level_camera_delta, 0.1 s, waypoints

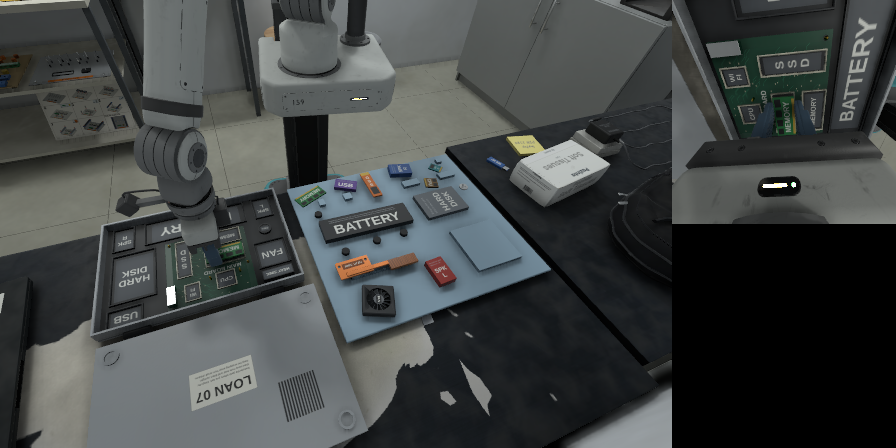R -207 502 357, 0 100 0, -35 0 94, 29. Base. Camera 536, 3 76 65, 100 -3 0

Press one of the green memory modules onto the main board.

R500503500500500500495 B500500500
